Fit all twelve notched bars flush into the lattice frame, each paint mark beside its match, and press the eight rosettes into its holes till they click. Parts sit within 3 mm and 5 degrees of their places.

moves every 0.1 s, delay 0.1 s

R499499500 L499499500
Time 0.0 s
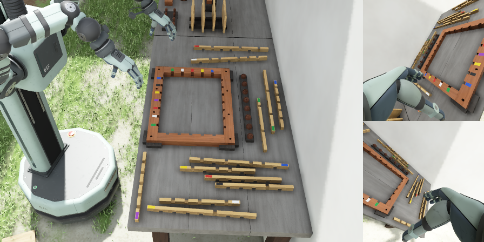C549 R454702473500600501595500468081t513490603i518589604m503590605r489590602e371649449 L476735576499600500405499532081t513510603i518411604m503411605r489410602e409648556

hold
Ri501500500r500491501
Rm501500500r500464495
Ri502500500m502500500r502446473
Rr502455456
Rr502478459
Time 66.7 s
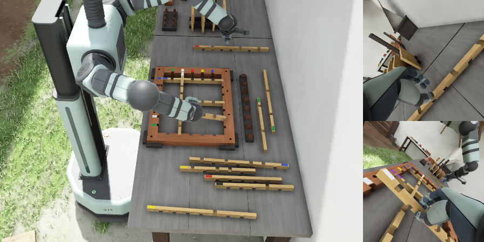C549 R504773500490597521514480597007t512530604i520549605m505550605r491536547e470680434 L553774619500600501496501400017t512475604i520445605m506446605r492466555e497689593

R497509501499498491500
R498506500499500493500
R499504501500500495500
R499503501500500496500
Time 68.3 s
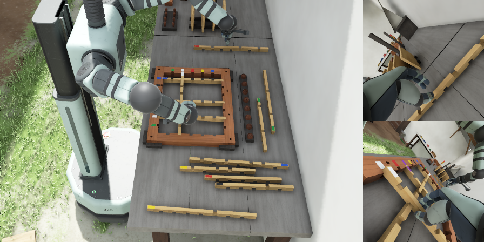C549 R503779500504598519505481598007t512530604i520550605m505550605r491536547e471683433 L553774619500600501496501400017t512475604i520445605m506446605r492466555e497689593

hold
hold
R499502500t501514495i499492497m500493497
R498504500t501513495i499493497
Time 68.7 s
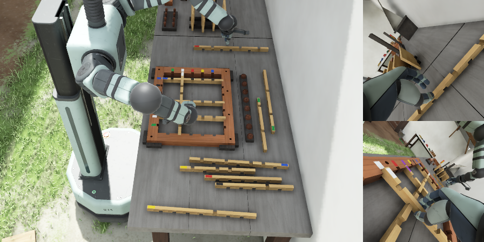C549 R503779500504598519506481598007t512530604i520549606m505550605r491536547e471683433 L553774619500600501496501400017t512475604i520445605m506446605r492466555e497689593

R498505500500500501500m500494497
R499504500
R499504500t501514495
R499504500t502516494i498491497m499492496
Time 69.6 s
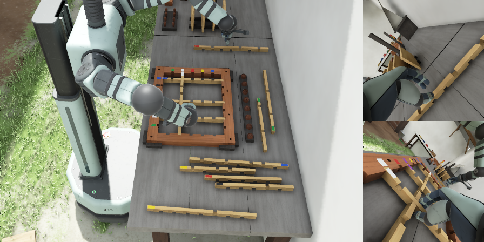C549 R503782500503598519506480598007t512530604i520549605m505550605r491536547e472685434 L553774619500600501496501400017t512475604i520445605m506446605r492466555e497689593

hold
Rt502515494i499492497m499493497
Rt501505498i499497499m500497499
Rt500499500i499500500m501500500
Ri499501500m501501500
Rt500499500i499501500
R499501500i499501500m500501500
Rt500498500i500503500m500503500
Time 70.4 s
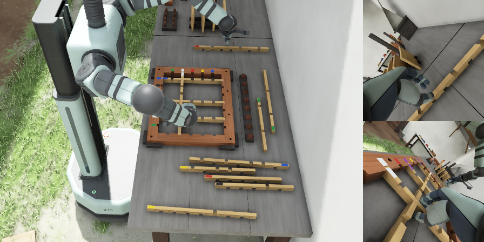C549 R503783500503598519506481598011t512528604i520551605m506552605r491536547e473685434 L553774619500600501496501400017t512475604i520445605m506446605r492466555e497689593

Rt500498500
hold
Rt500498500m499500500r500499503
R499498500m499500500r500498505
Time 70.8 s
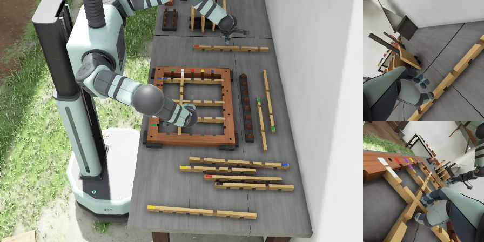C549 R503783500503598519506481598015t512526604i520554605m506554605r491536547e473685434 L553774619500600501496501400017t512475604i520445605m506446605r492466555e497689593

R499490500r500498506
R500481499r500499505
R504471494499500500500r500500504
R511468485498500500500t501499500
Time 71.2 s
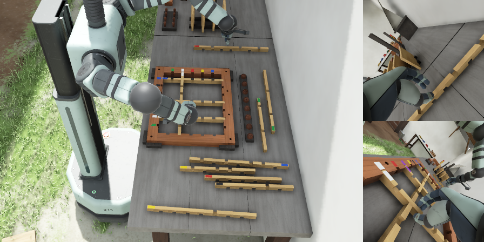C549 R503778499503598519506481598016t512525604i520554605m505554605r491534553e471683433 L553774619500600501496501400017t512475604i520445605m506446605r492466555e497689593

R523476471497501500500
R534488459496501501500
R539496453496501501500
R540499452495501501500
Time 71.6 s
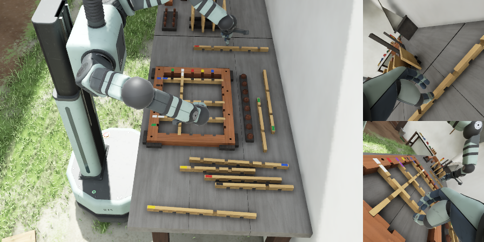C549 R515769486503599515507485599017t513524604i520554605m505554605r491534555e466677432 L553774619500600501496501400017t512475604i520445605m506446605r492466555e497689593

R540499452495501501500
R540498453495500501500
R539498453496500501500
R538499454496501501500
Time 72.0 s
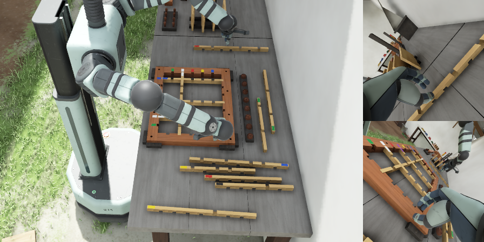C549 R532769465501600508507492599017t513524604i520554605m505554605r491534555e472682434 L553774619500600501496501400017t512475604i520445605m506446605r492466555e497689593

R534502459496501500500
R528505467496501500500
R517511479
R508514490
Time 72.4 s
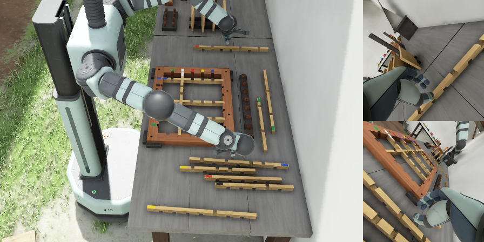C549 R546771449499600503508498600017t513524604i520554605m505554605r491534555e480695438 L553774618500600501496501400017t512475604i520445605m506446605r492466555e497688593

R502509497
R499502500
hold
hold
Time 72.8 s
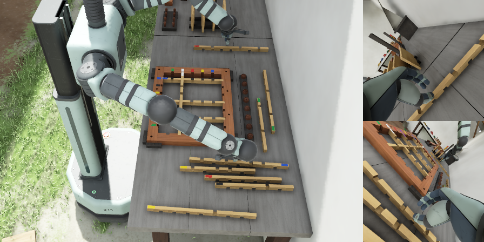C549 R547775447500600502508498600017t513524604i520554605m505554605r491534555e482701439 L553774618500600501496501400017t512475604i520445605m506446605r492466555e497688593

hold
R498505500
R497512500499500499500
R497516500
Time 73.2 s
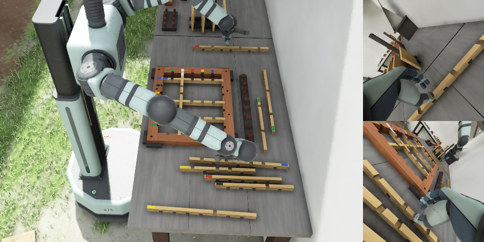C549 R547777447500600502508498600017t513524604i520554605m505554605r491534555e482701439 L553774619500600501496501400017t512475604i520445605m506446605r492466555e497688593

R497516500
R498514501
R498509501
R498504501
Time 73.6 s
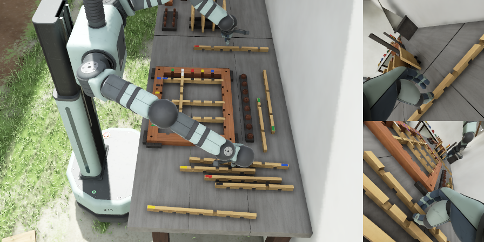C549 R546783447501600501508499600017t513524604i520554605m505554605r491534555e482706439 L553774618500600501496501400017t512475604i520445605m506446605r492466555e497688593

hold
hold
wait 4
R498498502
hold
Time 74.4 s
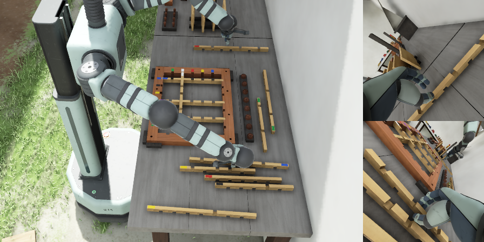C549 R546784447501600501508499600017t513524604i520554605m505554605r491534555e483706439 L553774619500600501496501400017t512475604i520445605m506446605r492466555e497688593

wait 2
Rt500502500i500496500m500497500
Rt500504500i500495500m500495500
Ri500495500
Rm500497500
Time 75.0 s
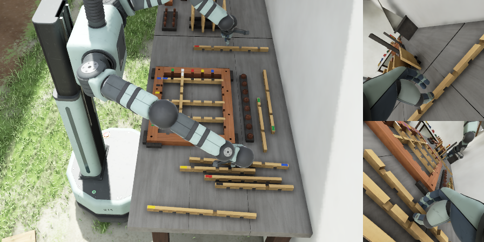C549 R546784447501600501508499600012t513526604i520551606m505551605r491534555e483706439 L553774619500600501496501400017t512475604i520445605m506446605r492466555e497688593

Rt500500501i500499500m500499500
Rt501512496i499493497m500494497r500500499
Rt503524490i498487495m499488494r500500498
Rt504529485i497485493m499486492
R499494501t503526488i497487495m499488494r500500498
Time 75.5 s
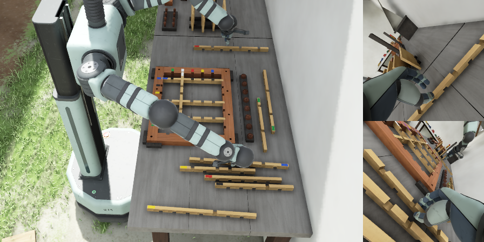C549 R546784447501600501508499600007t513529604i520548605m505549605r491534554e483706439 L553774619500600501496501400017t512475604i520445605m506446605r492466555e497688593

R498486501i498486494m500487494r500500498
R498474501t502523489i499485494m501488494r500500498
R498463502499499500500t502521491i499486495m501489495r500500498
R496461513499492501500t501518493i497489496m500490496r500500498
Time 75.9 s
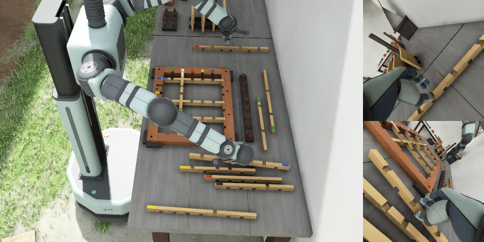C549 R546777447501600501508499600006t513529604i521548605m506548605r491534552e481699438 L553774618500600501496501400017t512475604i520445605m506446605r492466555e497688593

R492467532500479501500t501515494i497492497m498492496r500500498
R490479548500469502500t501512496i498493498m499494497r500501498
R489490555499464503500t501509497i499495498m499495497r500501498
R488496558499463503500t500508498m500496498r500501498
